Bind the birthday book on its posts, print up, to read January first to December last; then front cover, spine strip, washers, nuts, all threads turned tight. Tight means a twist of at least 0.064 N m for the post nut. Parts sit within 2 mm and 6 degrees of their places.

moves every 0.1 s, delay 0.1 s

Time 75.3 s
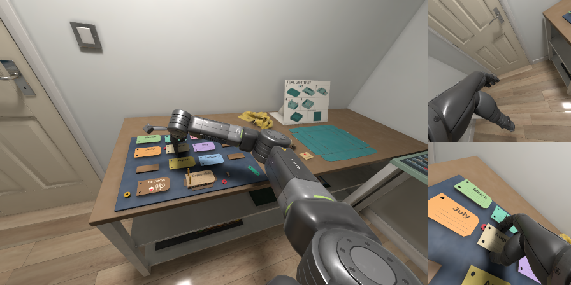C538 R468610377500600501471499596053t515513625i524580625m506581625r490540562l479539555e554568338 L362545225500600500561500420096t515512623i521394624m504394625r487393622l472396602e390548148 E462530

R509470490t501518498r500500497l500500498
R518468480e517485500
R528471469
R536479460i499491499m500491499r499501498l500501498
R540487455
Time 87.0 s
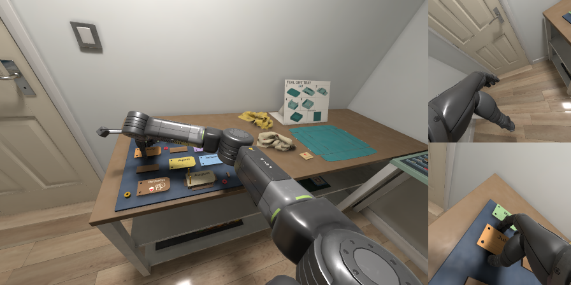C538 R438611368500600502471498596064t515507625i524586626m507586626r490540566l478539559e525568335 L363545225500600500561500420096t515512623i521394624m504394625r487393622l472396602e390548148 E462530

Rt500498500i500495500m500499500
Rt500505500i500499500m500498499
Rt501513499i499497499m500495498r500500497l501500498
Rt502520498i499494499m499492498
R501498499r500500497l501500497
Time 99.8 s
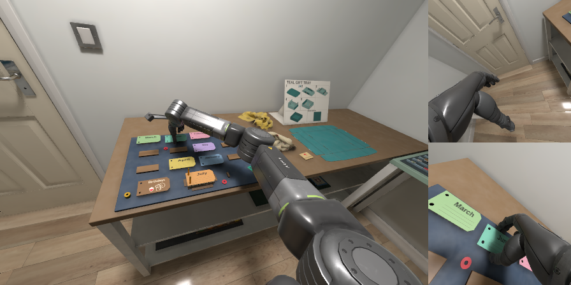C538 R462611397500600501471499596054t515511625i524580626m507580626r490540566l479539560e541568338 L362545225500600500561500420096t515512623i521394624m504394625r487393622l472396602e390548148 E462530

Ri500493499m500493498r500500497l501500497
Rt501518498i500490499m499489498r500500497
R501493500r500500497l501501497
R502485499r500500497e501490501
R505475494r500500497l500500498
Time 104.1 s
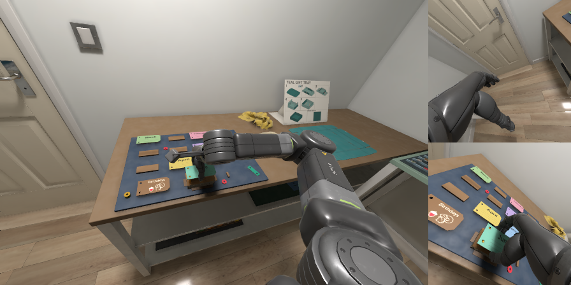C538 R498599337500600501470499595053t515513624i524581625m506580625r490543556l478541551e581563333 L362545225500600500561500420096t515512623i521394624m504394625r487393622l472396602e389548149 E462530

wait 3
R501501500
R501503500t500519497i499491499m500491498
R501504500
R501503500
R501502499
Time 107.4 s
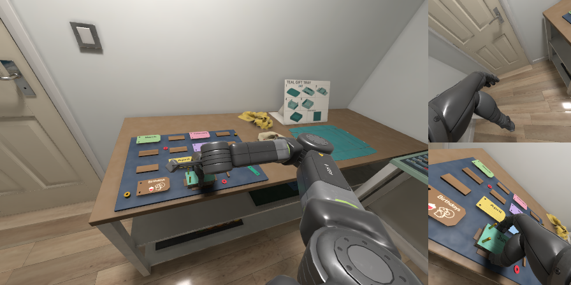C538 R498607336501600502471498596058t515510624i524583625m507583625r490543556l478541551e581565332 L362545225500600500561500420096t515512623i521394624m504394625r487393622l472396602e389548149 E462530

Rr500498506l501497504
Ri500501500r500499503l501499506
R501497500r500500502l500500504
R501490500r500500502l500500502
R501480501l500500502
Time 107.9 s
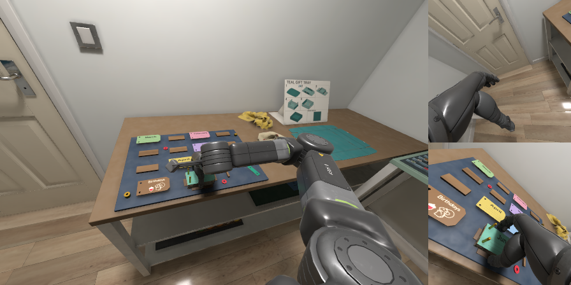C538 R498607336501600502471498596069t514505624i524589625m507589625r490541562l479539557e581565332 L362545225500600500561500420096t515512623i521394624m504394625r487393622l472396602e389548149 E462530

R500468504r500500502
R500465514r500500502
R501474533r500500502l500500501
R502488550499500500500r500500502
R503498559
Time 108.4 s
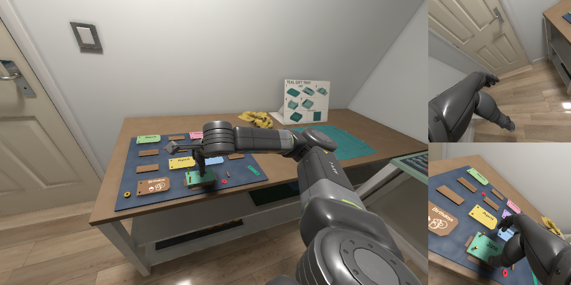C538 R497595342501600502471498596069t514505624i524589625m507589625r490540565l478539559e581561333 L362545225500600500561500420096t515512623i521394624m504394625r487393622l472396602e389548149 E462530

R503504560500500501500
R502509559e501501499
R502513557e497501501
R502514553
R502514546
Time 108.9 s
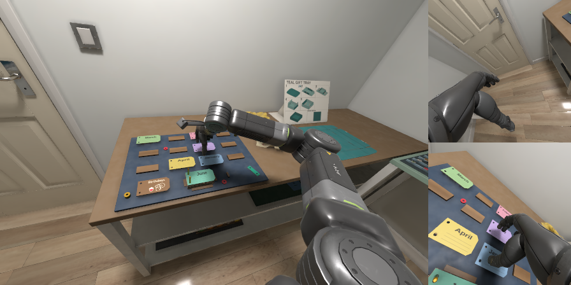C538 R498597370500600501471499596069t514505624i524589625m507589625r490540566l478539559e583561332 L362545225500600500561500420096t515512623i521394624m504394625r487393622l472396602e389548148 E462530

R501511534
R501507521
R501503509
hold
hold
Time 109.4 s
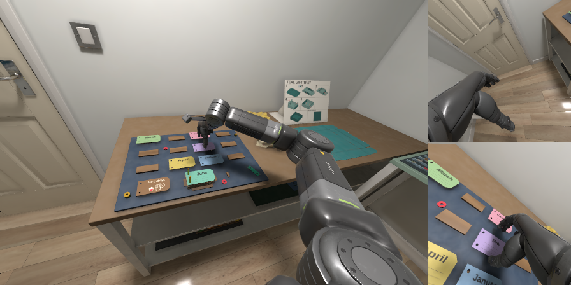C538 R499602385500600501471499596069t514505624i524589625m507589625r490540566l478539559e580563333 L362545225500600500561500420096t515512623i521394624m504394625r487393622l472396602e389548148 E462530

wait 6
R500499499
hold
hold
R501498499
hold
hold
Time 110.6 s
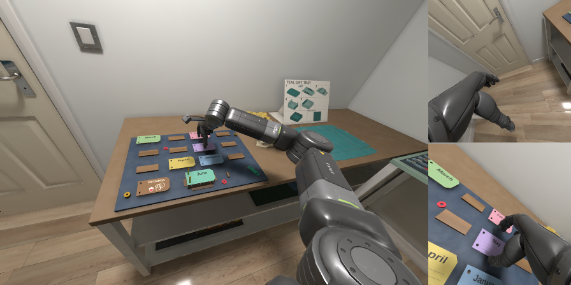C538 R498602385500600502471498596069t514505624i524589625m507589625r490540566l478539559e580563333 L362545225500600500561500420096t515512623i521394624m504394625r487393622l472396602e389548148 E462530

R501504499
R502510499
R502516499
R502517500
R501517500
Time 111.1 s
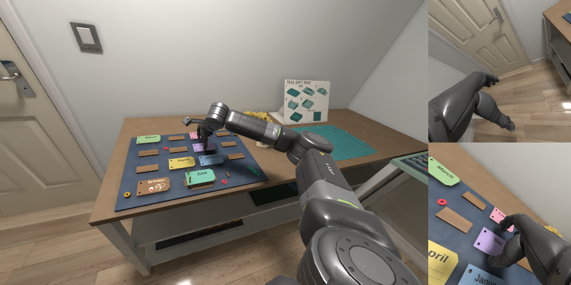C538 R499605384500600502471498596069t514505624i524589625m507589625r490540566l478539559e580564333 L362545225500600500561500420096t515512623i521394624m504394625r487393622l472396602e389548148 E462530

R501513499
R501508499
R501502499500500501500
hold
hold
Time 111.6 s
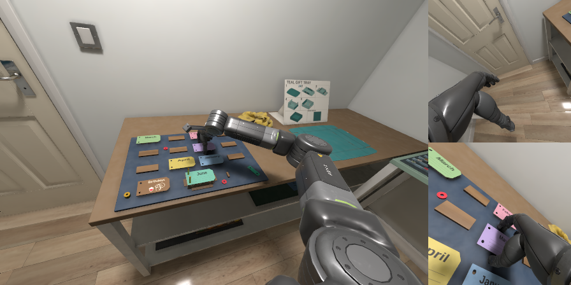C538 R499611384500600502471498596069t514505624i524589625m507589625r490540566l478539559e581566332 L362545225500600500561500420096t515512623i521394624m504394625r487393622l472396602e389548148 E462530

Rt501503500i500498500m500497500
Rt501509500i500492500m500492500
Rt500512500i500488500m500488500
Rt500512500i500489500m500489500
Rt500503500i500500499m500499500
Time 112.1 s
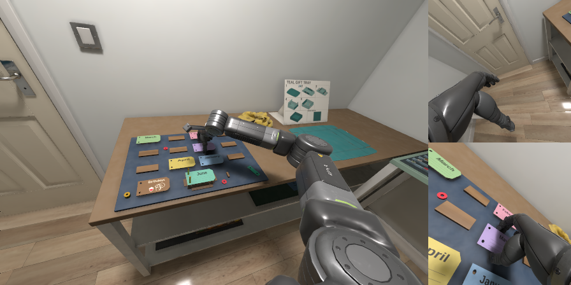C538 R499611384499600501471498596054t515511625i524580626m507580626r490540566l478539559e581566332 L362545225500600500561500420096t515512623i521394624m504394625r487393622l472396602e389548148 E462530

Rt501511499i499499500m500498499r500500498l501500498
Rt502518498i499496500m499495498r500500497
Rt501517498i499493500m499493498l501501497
R500498500t501517498i500489499m500489498r500500497
R500492500m500489498r500500497l501500498
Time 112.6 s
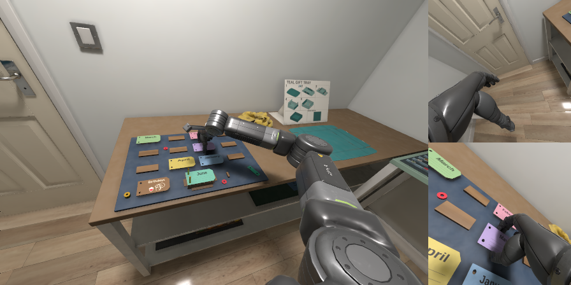C538 R499611384499600501471498596053t516514624i523582626m506582625r490540563l479540557e581566332 L362545225500600500561500420096t515512623i521394624m504394625r487393622l472396602e389548148 E462530

R501485499l500500498
R501474495i499491499r500500497l500500498
R502468488
R503468473t500518497r500501497l500501498
R504473459e511488496
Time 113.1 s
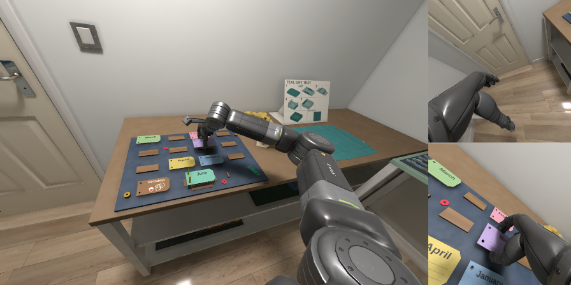C538 R499600380499600502471498596053t515513624i524581625m506581625r491541559l479540554e582563332 L362545225500600500561500420096t515512623i521394624m504394625r487393622l472396602e389548148 E462530

R505482448
R505489444r499501498l500501498
R505495442
R506498442
R505500445
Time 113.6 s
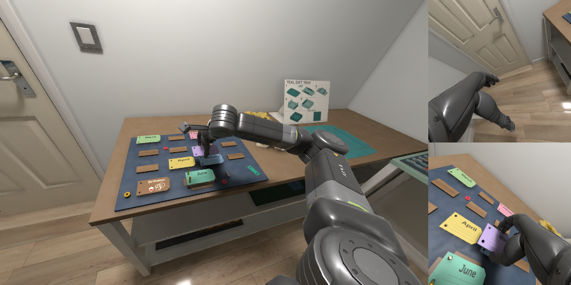C538 R501595357499600502471498596053t515513624i524581625m506581625r490542556l478542551e587560330 L362545225500600500561500420096t515512623i521394624m504394625r487393622l472396602e389548148 E462530

R505502450
R503504462
R502506475
R501505488t502518498r500501499
hold
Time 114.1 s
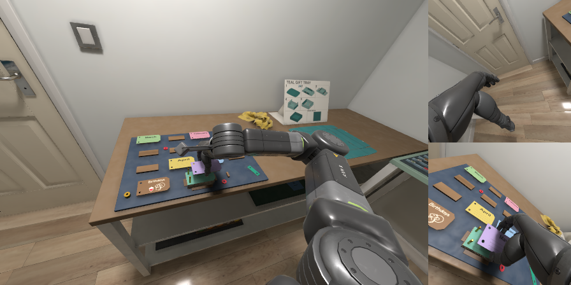C538 R502596338499600502471498596053t515513624i524581625m506581625r490542556l478542551e587561330 L362545225500600500561500420096t515512623i521394624m504394625r487393622l472396602e389548149 E462530

hold
hold
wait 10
Rt500518497m500491498r500501500
hold
hold
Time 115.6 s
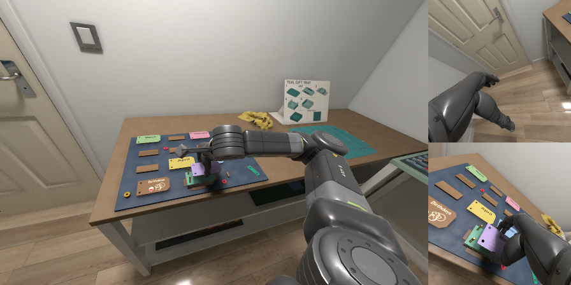C538 R502597338499600501471498596053t515513624i524581625m506581625r490543556l478542551e587561330 L362545225500600500561500420096t515512623i521394624m504394625r487393622l472396602e389548149 E462530

R496500499
R492500497500499500500
R489501496e487499506
R490502496500499500500
R493503498
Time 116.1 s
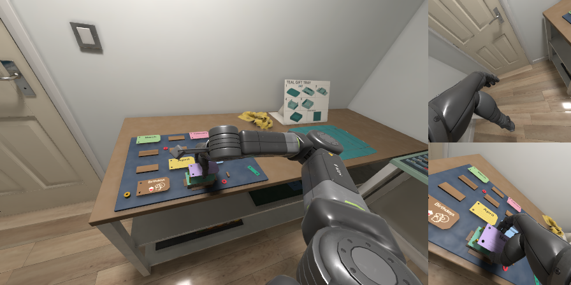C538 R500597337499600501470499595053t515513624i524581625m507581625r490543556l478542551e584561331 L362545225500600500561500420096t515512623i521394624m504394625r487393622l472396602e389548148 E462530

R498504499
R500504500
R501504499
hold
hold
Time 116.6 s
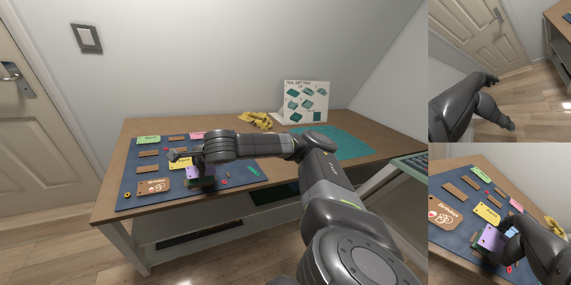C538 R498600337499600501470499595053t515513624i524581625m507581625r490543556l478542551e582562332 L362545225500600500561500420096t515512623i521394624m504394625r487393622l472396602e389548148 E462530

hold
hold
R501500501
hold
R501500500
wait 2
R501501500
R501503500500501500500
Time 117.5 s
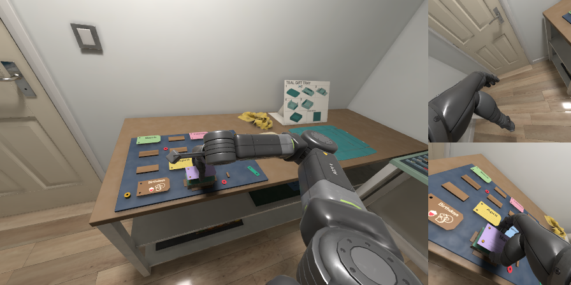C538 R498600337499600501470499595053t515513624i524581625m507581625r490543556l478542551e582563332 L362545225500600500561500420096t515512623i521394624m504394625r487393622l472396602e389548148 E462530

R501504500
R501503500
R501502500
hold
hold
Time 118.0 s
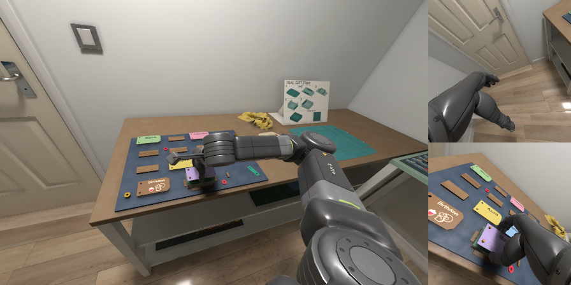C538 R498602337499600501471499596053t515513624i524581625m507581625r490543556l478542551e582563332 L362545225500600500561500420096t515512623i521394624m504394625r487393622l472396602e389548148 E462530

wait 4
R500502500
R500505500
R501509499t502518498
R501510499
R501509500
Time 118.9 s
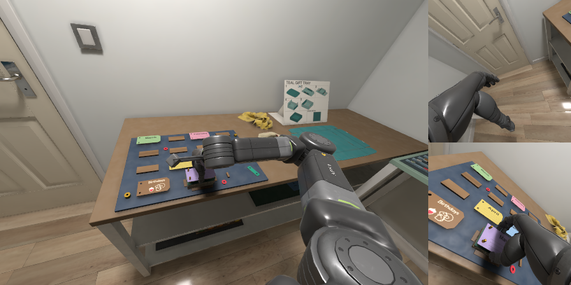C538 R498604337499600501471499596053t515513624i524581625m507581625r490543556l478542551e582564332 L362545225500600500561500420096t515512623i521394624m504394625r487393622l472396602e389548148 E462530

R501507500
R501504500
hold
hold
hold
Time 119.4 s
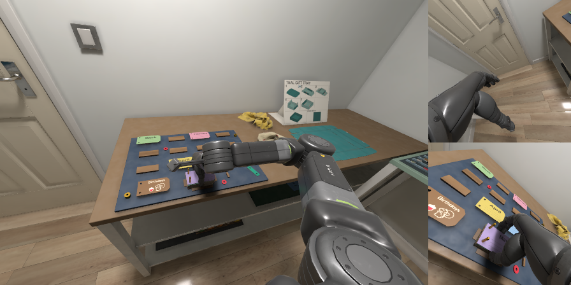C538 R498607337499600501471499596053t516513624i524581625m507581625r490543556l478542551e582565332 L362545225500600500561500420096t515512623i521394624m504394625r487393622l472396602e389548149 E462530

Rt500509499i500496499m500495499
Rt500499500i500499500m500499500
Ri500501500m500501500
Rt500499500i500502500m500502500
Rt500499500i500503500m500503500
Rt500498500i500503500m500503500
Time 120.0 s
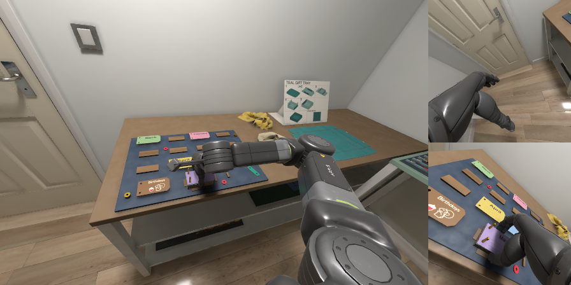C538 R498607337499600501471499596057t516510624i524583625m507582625r490543556l478542551e582565332 L362545225500600500561500420096t515512623i521394624m504394625r487393622l472396602e389548148 E462530

Rt500494500i500506500m500506500r500498504l500499503
hold
Rr500498507l501498506
hold
R501496500l500500503
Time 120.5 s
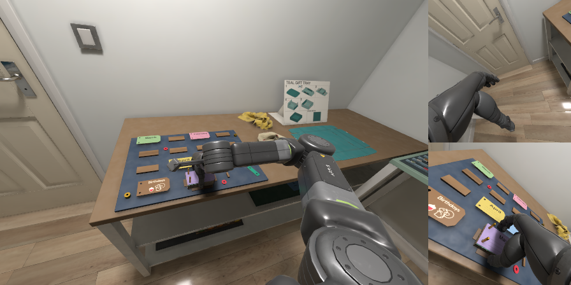C538 R498607337499600501471499596069t515505624i524589625m507588625r490541561l479540556e582565332 L362545225500600500561500420096t515512623i521394624m504394625r487393622l472396602e389548148 E462530

R501491500r500500502l500500502
R500482500r500500502l500500502
R500471500r500500502
R493469507
R480476519
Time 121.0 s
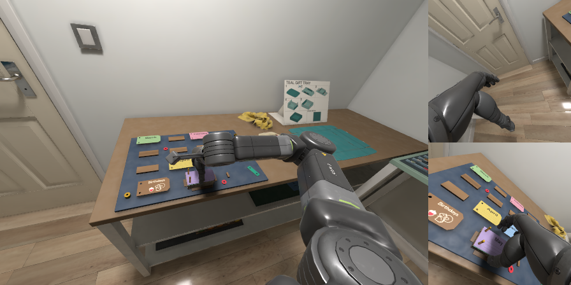C538 R497599337499600501471498596069t515504624i524589625m507589625r490541565l478540559e581563332 L362545225500600500561500420096t515512623i521394624m504394625r487393622l472396602e389548148 E462530

R469490529e469497511
R464501534e468500511
R466510533e471504508
R470516529e474508506
R477517522
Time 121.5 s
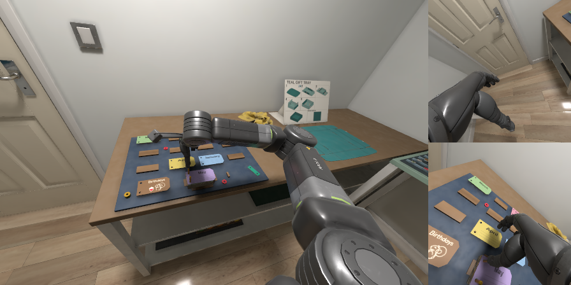C538 R483597350500600501471499596069t515504624i524589625m507589625r490541565l478540559e570562337 L362545225500600500561500420096t515512623i521394624m504394625r487393622l472396602e390548148 E462530

R486514514
R493508508
hold
R500500501
hold
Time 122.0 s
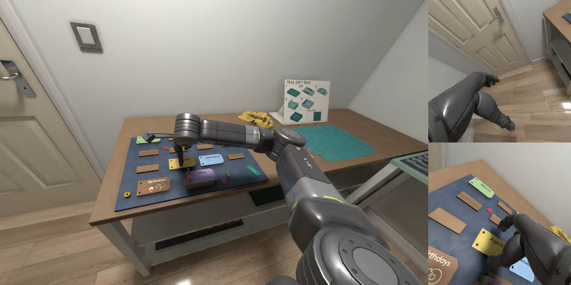C538 R477602356500600501471499596069t515504624i524589625m507589625r490541565l478540559e564565338 L362545225500600500560500420096t515512623i521394624m504394625r487393622l472396602e389548148 E462530

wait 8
R502503499
R502509499
R502515499
R502517500
R501516500
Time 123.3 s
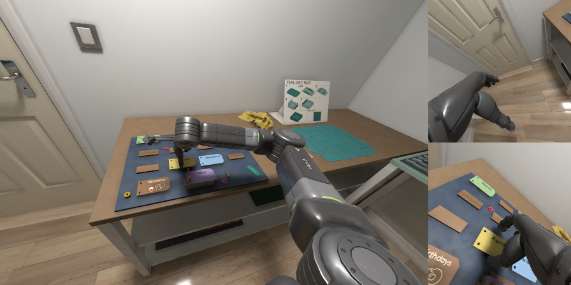C538 R477606356500600501471499596069t515504624i524589625m507589625r490541565l478540559e564567337 L362545225500600500561500420096t515512623i521394624m504394625r487393622l472396602e389548148 E462530

R501514499
R501508499
hold
hold
hold
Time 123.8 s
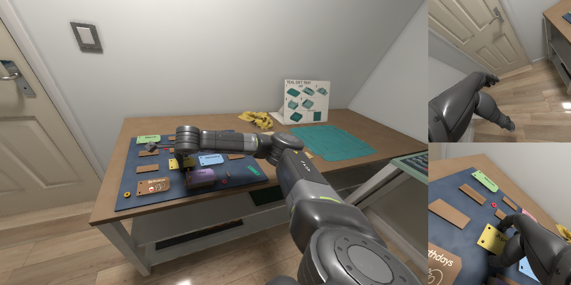C538 R477611356500600501471499596069t515504624i524589625m507589625r490541565l478540559e564569337 L362545225500600500561500420096t515512623i521394624m504394625r487393622l472396602e389548148 E462530

Rt500506500i500494500m500494500
Rt500512500i500488500m500489500
Rt500512500i500487500m500488500
Rt500501500i500499500m500499500
Rt500507500i499499500m499499499
Rt501515499i499496500m499496499r500500497l500500497
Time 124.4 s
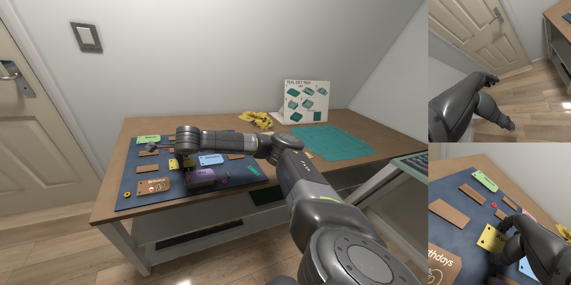C538 R477611356500600501471499596055t515510624i524580625m507580626r490541565l478540559e564569337 L362545225500600500561500420096t515512623i521394624m504394625r487393622l472396602e389548148 E462530

Rt501518498i499492499m500493498l501500497
Rr500500497
R501495500t500517498i500489499m500490498r500500497l501501498
R501490500l501501498
R502480499r500500497l500500498
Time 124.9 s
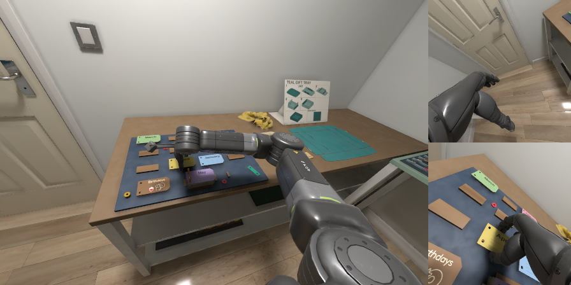C538 R477611356500600501471499596053t516513625i524581625m507581625r490541562l479540556e564569337 L362545225500600500561500420096t515512623i521394624m504394625r487393622l472396602e389548148 E462530

R503471498r500500497l500500498
R510466494e505483501
R521468487t501518497r500501497l500501498
R533475478
R541485472
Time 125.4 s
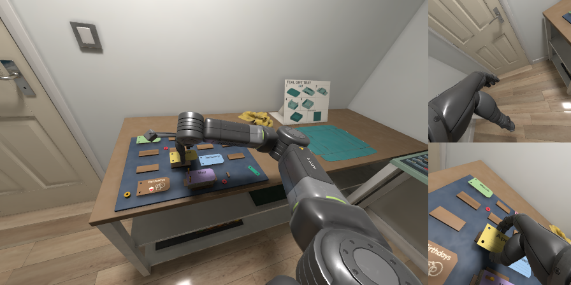C538 R482597352499600502471498596053t515512625i524580625m506581625r490541557l479541553e570562337 L362545225500600500560500420096t515512623i521394624m504394625r487393622l472396602e390548148 E462530

R544494470t502518498i499491499r499501499l500501499
R542501471
R535503476
R524505483
R514504491
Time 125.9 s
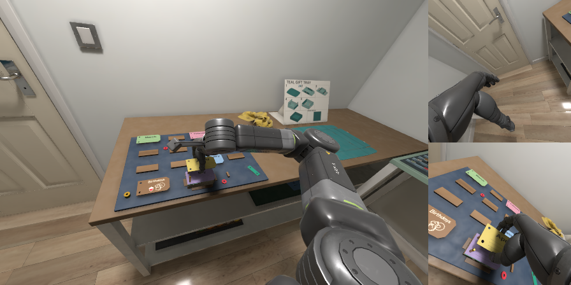C538 R499595340499600502471498596053t516512624i524580625m506580625r490542556l478542551e584561332 L362545225500600500561500420096t515512623i521394624m504394625r487393622l472396602e389548149 E462530

R506503496
hold
hold
hold
hold
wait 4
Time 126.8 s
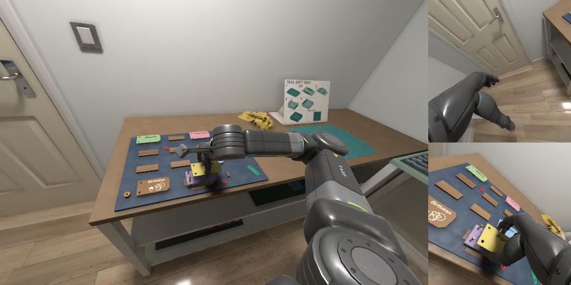C538 R502597338499600501471499596053t516512624i524580625m506580625r490542556l478542551e587561330 L362545225500600500561500420096t515512623i521394624m504394625r487393622l472396602e389548149 E462530

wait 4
R500500500
hold
hold
hold
R496499499
R492499497e490498505
R489501496500500501500
R490502497
R494504498
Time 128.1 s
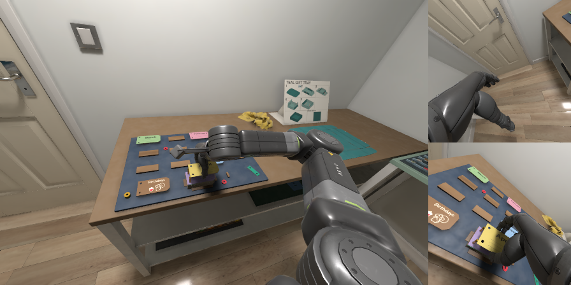C538 R499598337499600501471498596053t516512624i524580625m506580625r490542556l478542551e583562332 L362545225500600500561500420096t515512623i521394624m504394625r487393622l472396602e389548149 E462530

R498504499
R501504499
R501503499
R501502500
hold
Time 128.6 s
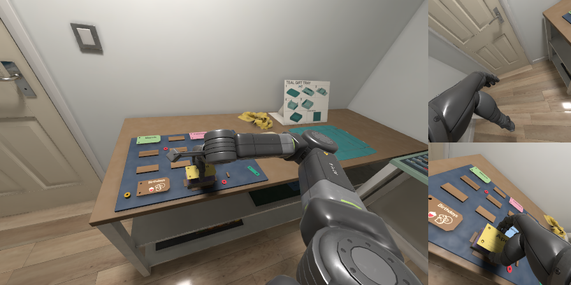C538 R498599337499600501471498596053t516512624i524580625m506580625r490542556l478542551e582562332 L362545225500600500561500420096t515512623i521394624m504394625r487393622l472396602e389548148 E462530

hold
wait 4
R501501500t500518497m500492499r500501499
R501503500
R501504500
R500504500
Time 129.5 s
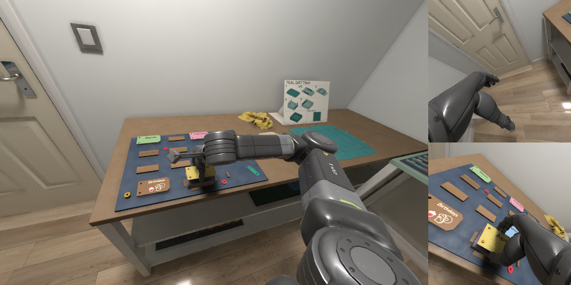C538 R498601337499600501471498596053t515513624i524580625m507581625r490543556l478542551e582563332 L362545225500600500561500420096t515512623i521394624m504394625r487393622l472396602e389548148 E462530

hold
R501501499
hold
R501500500
hold
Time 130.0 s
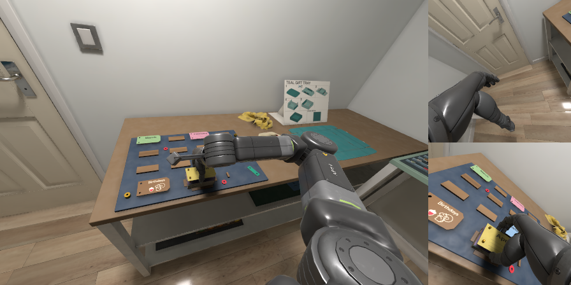C538 R498602337499600501471498596053t515513624i524580625m507581625r490543556l478542551e582563332 L362545225500600500561500420096t515512623i521394624m504394625r487393622l472396602e389548148 E462530

Rt502518498i499490499
hold
hold
R501503500500500499500
R501507499500501498500
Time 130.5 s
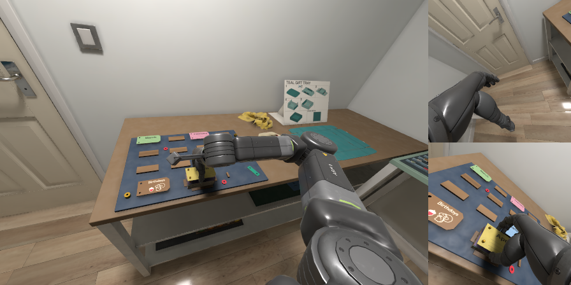C538 R498602337499600501471498596053t515512624i524580625m507581625r490543556l478542551e582563332 L362545225500600500561500420096t515512623i521394624m504394625r487393622l472396602e389548148 E462530

R500510499
R500510500501502498500
hold
R501503500
hold
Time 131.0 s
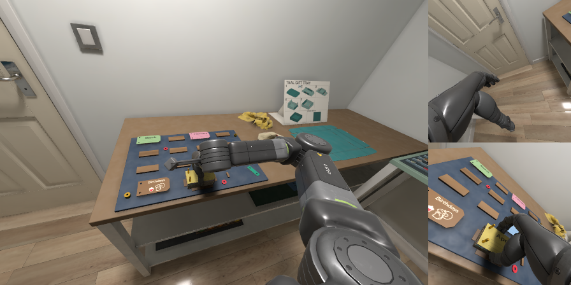C538 R498606337502600502473499596053t515512624i524580625m507580625r490543556l478542551e580565333 L362545225500600500561500420096t515512623i521394624m504394625r487393622l472396602e389548148 E462530

hold
Rt501509499i499495499m500496499
Rt500499500i500499500m500499500
Ri500501500m500501500
Rt500499500i500502500m500502500
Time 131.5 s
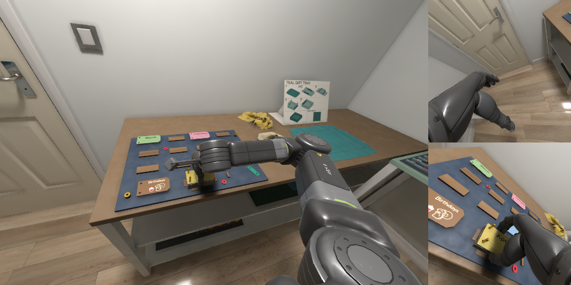C538 R498606337502600502473498596055t515510624i524581625m507581625r490543556l478542551e580565333 L362545225500600500561500420096t515512623i521394624m504394625r487393622l472396602e389548148 E462530

Rt500499500i500503500m500503500
Rt500498500i500503500m500503500
Rt500494500i500506500m500506500r500499504l501498502
Rt500495500r500499503l500499503
Ri500504500r500498507l501498505
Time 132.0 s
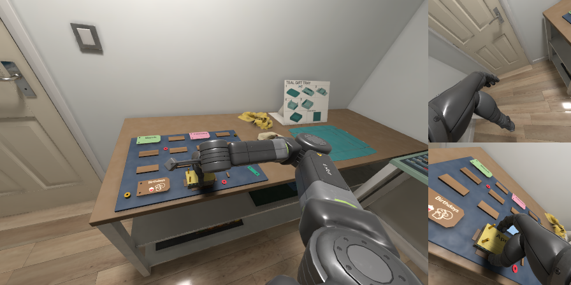C538 R498606337502600502473499596065t515507624i524586625m507586625r490542557l478541552e580565333 L362545225500600500561500420096t515512623i521394624m504394625r487393622l472396602e389548149 E462530

Rt500499500r500499504l500499504
R501495500
R501488500r500500502l500500502
R498478502r500500502
R492469506r500500502l501500502
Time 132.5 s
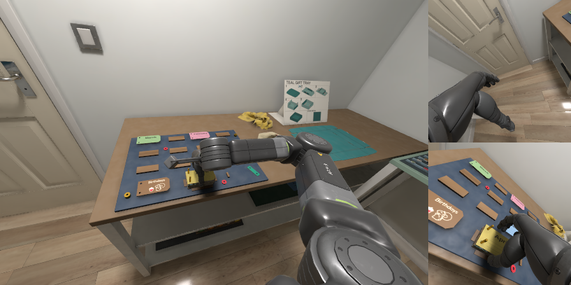C538 R498604337502600502473498596069t515504624i524589625m507588625r490541563l478540557e580565333 L362545225500600500561500420096t515512623i521394624m504394625r487393622l472396602e389548148 E462530

R481469515r500500502
R468481526e470493511
R458494535499499501500l500500501e464497511
R454500539r500500501e462500510
R453503539e459503508
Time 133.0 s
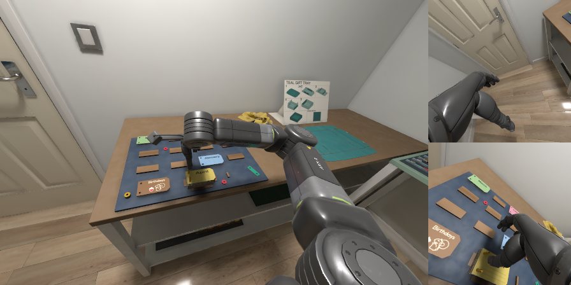C538 R485594348501600501472499596069t515504624i524589625m507588625r490541565l479539559e569561337 L362545225500600500561500420096t515512623i521394624m504394625r487393622l472396602e389548148 E462530

R453504538e458503506
R454505538e457502504
R454506537e457502502
R454507538e455503499
R454507538e454501497
